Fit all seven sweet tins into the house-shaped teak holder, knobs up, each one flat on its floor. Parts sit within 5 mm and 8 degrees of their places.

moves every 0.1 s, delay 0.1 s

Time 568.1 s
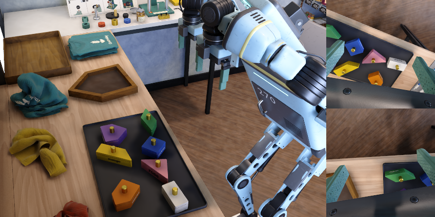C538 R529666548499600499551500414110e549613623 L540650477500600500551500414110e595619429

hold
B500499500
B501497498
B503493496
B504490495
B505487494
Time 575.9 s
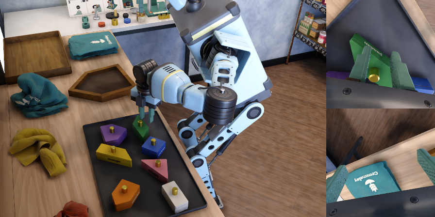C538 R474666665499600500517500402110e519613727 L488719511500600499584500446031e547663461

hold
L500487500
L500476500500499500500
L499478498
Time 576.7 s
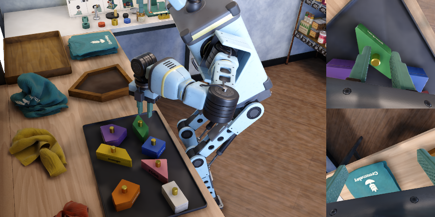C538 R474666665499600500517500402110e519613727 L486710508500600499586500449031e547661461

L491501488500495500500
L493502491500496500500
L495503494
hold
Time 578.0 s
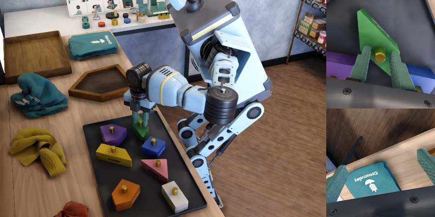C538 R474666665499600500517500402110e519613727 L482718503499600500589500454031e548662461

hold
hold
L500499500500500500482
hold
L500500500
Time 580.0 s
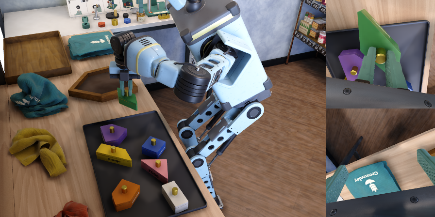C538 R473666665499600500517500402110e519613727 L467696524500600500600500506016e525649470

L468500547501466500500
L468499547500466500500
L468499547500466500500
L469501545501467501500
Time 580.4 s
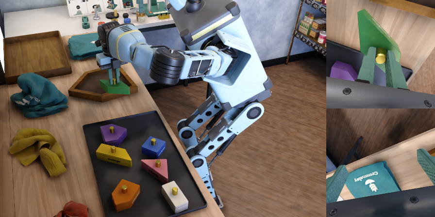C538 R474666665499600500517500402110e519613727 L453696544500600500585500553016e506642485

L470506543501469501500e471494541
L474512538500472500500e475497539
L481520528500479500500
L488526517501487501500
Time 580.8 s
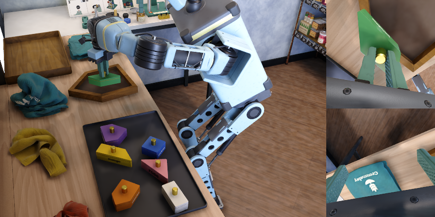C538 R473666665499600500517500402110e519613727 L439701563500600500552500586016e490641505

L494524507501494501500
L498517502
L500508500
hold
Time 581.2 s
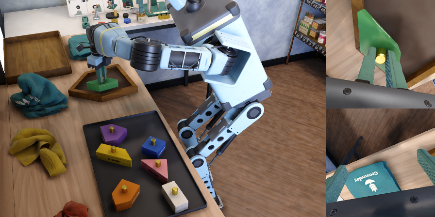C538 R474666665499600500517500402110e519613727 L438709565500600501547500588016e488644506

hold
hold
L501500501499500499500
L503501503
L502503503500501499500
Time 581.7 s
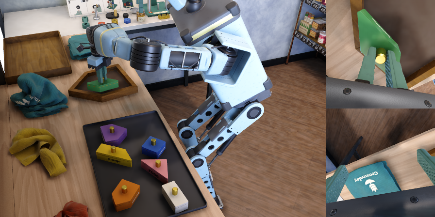C538 R474666665499600500517500402110e519613727 L438709565500600500547500588016e488645506

L501505501
L500505500
L500505499
L500505499
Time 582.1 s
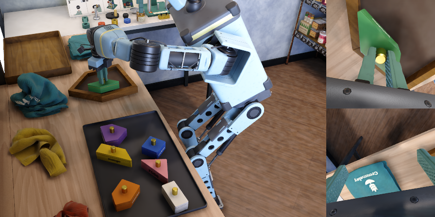C538 R474666665499600500517500402110e519613727 L439711565501600500548499588016e488646507

L500505498
L500505498
L500506498
L500506499
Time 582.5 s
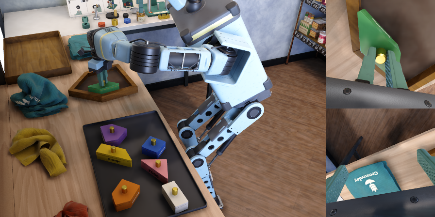C538 R474666665499600500517500402110e519613727 L439714565501600500548500588016e488647506

L500505499
L500503499
hold
hold
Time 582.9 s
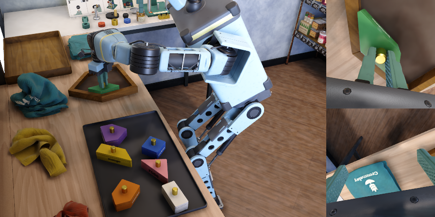C538 R474666665499600500517500402110e519613727 L439716564501600500548499588016e487648506

hold
L500500499500500500515
L500501499
hold
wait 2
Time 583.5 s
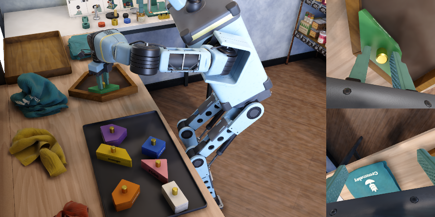C538 R474666665499600500517500402110e519613727 L439716564501600500548499588031e488648506

hold
L500499500500500500482
hold
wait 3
L500501500500499500496
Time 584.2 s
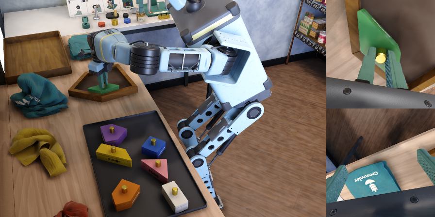C538 R474666665499600500517500402110e519613727 L439716564501600500548499588016e488648506

hold
hold
L502500499
L503499499
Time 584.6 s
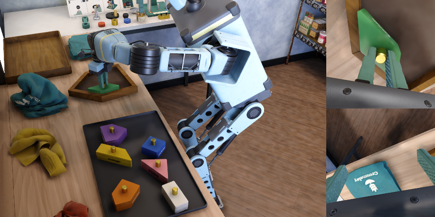C538 R474666665499600500517500402110e519613727 L439716564501600500547499588016e488648506

L503500499
hold
L501501500499500500500
hold
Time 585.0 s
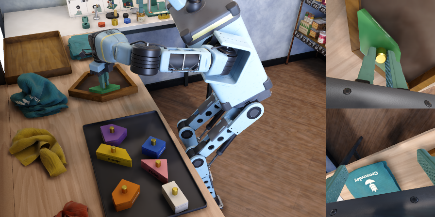C538 R474666665499600500517500402110e519613727 L440716564501600500547499588016e488648505

hold
hold
hold
L500500500500500500515
hold
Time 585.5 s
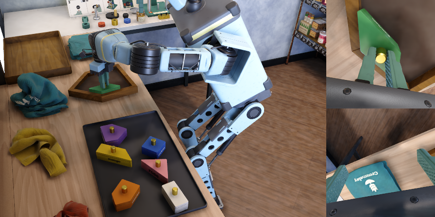C538 R474666665499600500517500402110e519613727 L440716564501600499547500588018e488648505

hold
L500500500
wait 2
L500486500
L500474499
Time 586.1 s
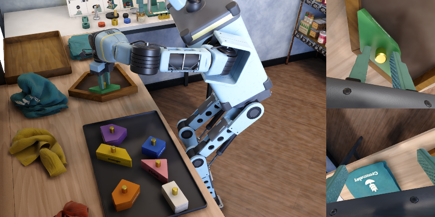C538 R474666665499600500517500402110e519613727 L440715564501600499547500588031e488648505

L502475492500499500500e508486494
L504485483500497500500e511490487
L507492468500493500500e517495475
L510495453500490500500e523500465
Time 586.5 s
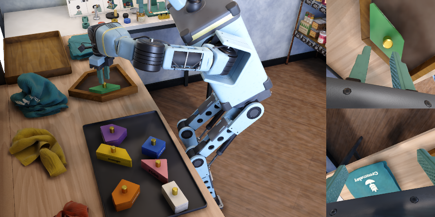C538 R474666665499600500517500402110e519613727 L441706559500600500544500590031e491643503

L512498443500488500500e529502460
L513500438500487500500e533503460
L513500437500487500500e535505462
L513500437500487500500e536506466
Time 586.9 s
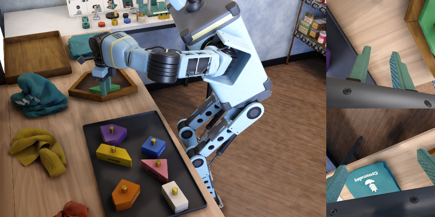C538 R474666665499600500517500402110e519613727 L447705535500600500527500596031e503643487

L513500437500487499500
L513500438500487499500
L512501443500487500500
L511504449499489500500
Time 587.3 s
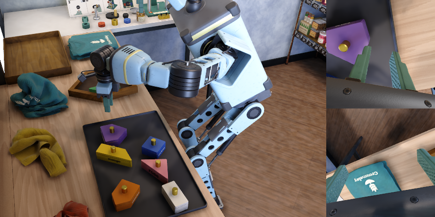C538 R474666665499600500517500402110e519613727 L454706505500600501506499600031e523649471

L508507462499492500500e519506489
L505509475499495500500
L502505489
L500502497500499499500
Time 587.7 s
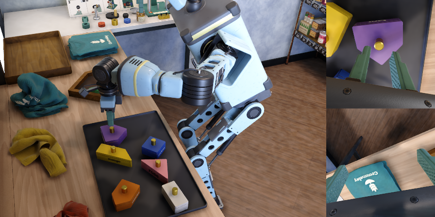C538 R474666665499600500517500402110e519613727 L457708494500600500498500600031e529651468

hold
L500500501500500500500
hold
hold
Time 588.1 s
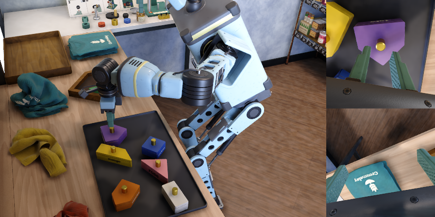C538 R473666665499600500517500402110e519613727 L457708494501600500497500600031e529651468

L499506500
L499513500
L500519500
L500520500
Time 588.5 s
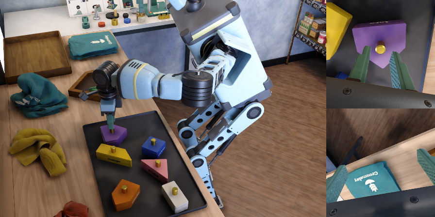C538 R474666665499600500517500402110e519613727 L456712494501600500497500600031e529652468

L500517500
L500513500
hold
L500503500
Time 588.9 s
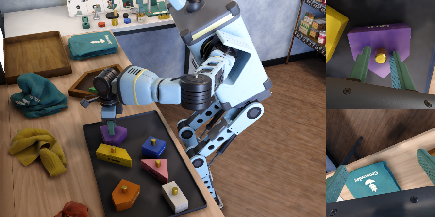C538 R474666665499600500517500402110e519613727 L456719494501600500497500600031e528655467

L500500500
hold
L500499500500501501482
hold
L500500500500500500500
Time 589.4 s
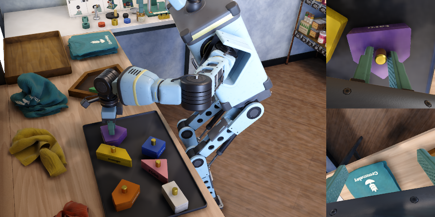C538 R474666665499600500517500402110e519613727 L456719494500600500498500600018e528655467

hold
hold
L500500500500500500496
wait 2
L500482500
L500464501e503485502
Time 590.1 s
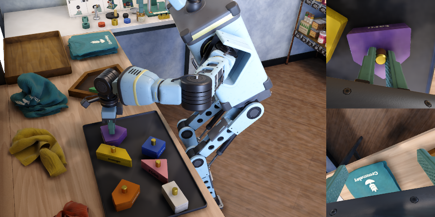C538 R474666665499600500517500402110e519613727 L457718494500600500498500600016e529655467

L500454505500504500500
L501456510500510500500
L500467519500519500500
L500480526500526500500
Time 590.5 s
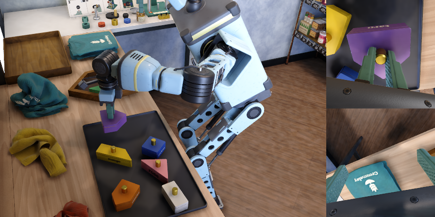C538 R474666665499600500517500402110e519613727 L456700496500600500508500600016e529649468

L499491532500531500500
L499497535499534500500e485492510
L500500536500535500500
L500500536500536500500
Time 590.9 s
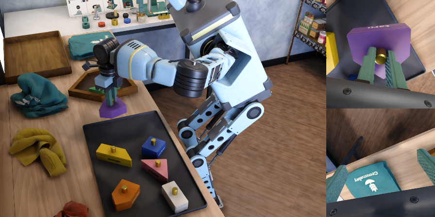C538 R474666665499600500517500402110e519613727 L456697512500600499558500581016e522645473

L500500536500536500500
L499500536500536500500
L499500536500535500500e482495514
L500500536500535499500e481494516
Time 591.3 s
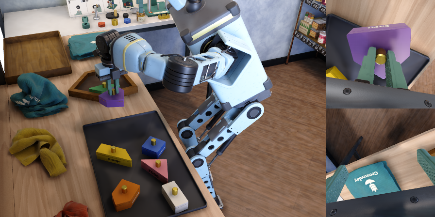C538 R474666665499600500517500402110e519613727 L455697526500600500589500546016e516644476

L500499536500536500500e481495517
L500499536500536500500
L500499536500536500500
L500500537500536500500
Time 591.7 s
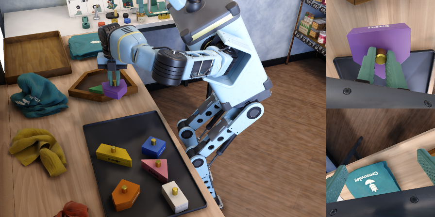C538 R474666665499600500517500402110e519613727 L455697543500600499599500488016e506643485

L499500536500535500500
L499500536500535499500e481499522
L500500536500536499500e482497524
L500499536500536500500
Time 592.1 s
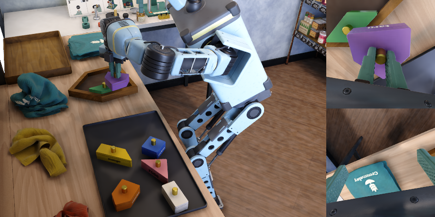C538 R474666665499600500517500402110e519613727 L454697557501600499583499445016e499643492

L500499536500535500500
L499500536500535500500
L499502533501533500500
L500504529501529500500
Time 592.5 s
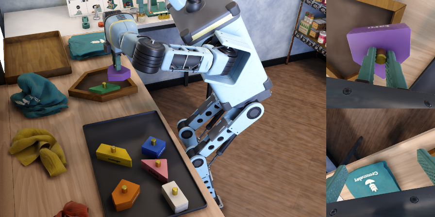C538 R474666665499600500517500402110e519613727 L454697572501600499544499410016e491643503

L500508522500522500500
L500511514500514500500
L500517506500507500500e496507504
L500520501e498505501
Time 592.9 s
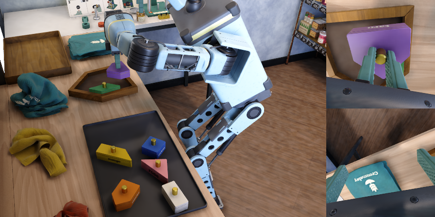C538 R474666665499600500517500402110e519613727 L454701581501600500517500401016e486647510

L500514500e499505499
Le500502499
hold
hold
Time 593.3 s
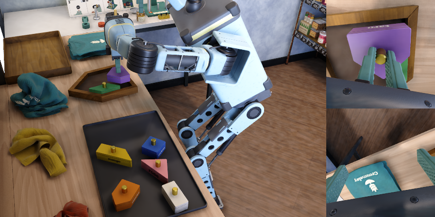C538 R473666665499600500517500402110e519613727 L454706581501600499516499401016e485649510

hold
L500501499
L499503499
L500505500
L500505500
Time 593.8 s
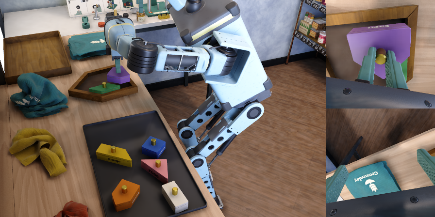C538 R474666665499600500517500402110e519613727 L453707580501600499516499401016e485649510

L500505500
L500504500
L500504500
L500505500
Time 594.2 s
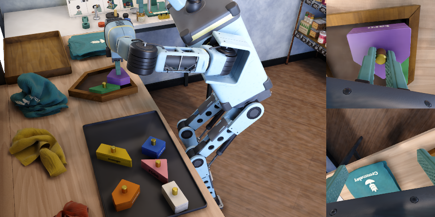C538 R474666665499600500517500402110e519613727 L453709580501600499517499401016e485650510

L500505500
L500505500
L501505500
L502505499
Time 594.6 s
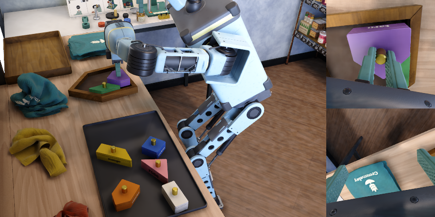C538 R474666665499600500517500402110e519613727 L453711580501600499516499401016e485651510

L502504498
L501504498
L502505498
L502505499
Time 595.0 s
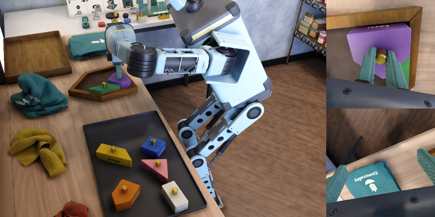C538 R474666665499600500517500402110e519613727 L454713580501600499517499401016e485652509

L502505499
L502505499
L501503499
hold
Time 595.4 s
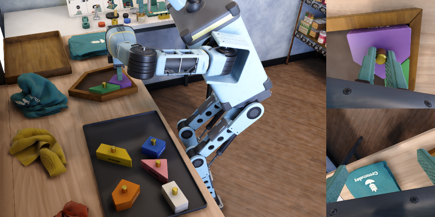C538 R474666665499600500517500402110e519613727 L455716579501600499516499401016e485653509

hold
L500500500500500500515
hold
hold
